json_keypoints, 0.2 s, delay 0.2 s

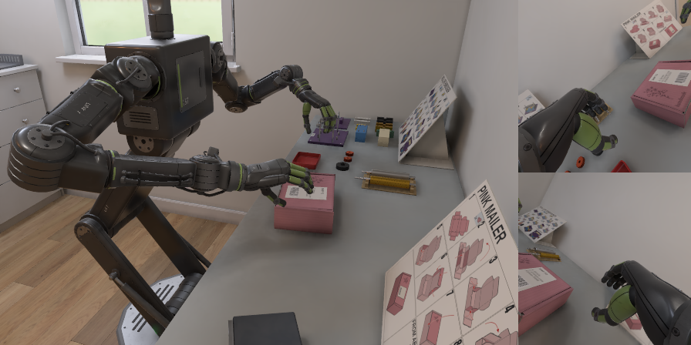R 442 -194 166, 49 40 -77, 70 34 62, 52, tips 15 13 124, 21 80 126, 4 80 125, -12 81 122, -28 83 109. L 412 267 168, 16 -25 -95, -90 36 -25, 52, tips 15 -13 124, 21 -80 125, 4 -80 125, -13 -81 121, -27 -83 110. Base. Camera 617 -973 590, -29 86 -42, 95 31 -1
{"right": {"points": [382.3, -241.6, 259.1, 416.3, -206.2, 143.8, 467.1, -181.8, 188.7], "thumb": [14.7, 13.0, 124.3], "index": [21.1, 80.3, 125.5], "middle": [4.2, 80.0, 125.2], "ring": [-12.2, 81.1, 121.8], "little": [-27.9, 82.9, 108.9]}, "left": {"points": [392.6, 297.1, 282.5, 380.0, 280.4, 159.0, 444.5, 254.3, 176.9], "thumb": [14.7, -13.4, 124.4], "index": [20.7, -80.2, 125.4], "middle": [3.8, -80.2, 125.3], "ring": [-12.6, -80.6, 121.2], "little": [-27.4, -82.8, 109.5]}, "base": [0.0, 0.0, 0.000]}

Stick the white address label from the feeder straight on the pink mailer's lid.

{"right": {"points": [380.3, -242.2, 260.4, 414.4, -206.9, 145.1, 465.2, -182.5, 190.1], "thumb": [14.5, 12.9, 124.1], "index": [21.1, 80.4, 125.5], "middle": [4.3, 80.1, 125.1], "ring": [-12.2, 81.2, 121.8], "little": [-27.9, 82.3, 109.2]}, "left": {"points": [391.3, 297.2, 281.8, 379.0, 280.4, 158.3, 443.1, 254.4, 176.1], "thumb": [14.9, -14.0, 124.2], "index": [20.8, -79.6, 125.5], "middle": [3.9, -80.1, 125.5], "ring": [-12.6, -80.7, 121.1], "little": [-27.5, -83.0, 109.5]}, "base": [0.0, -0.1, 0.000]}
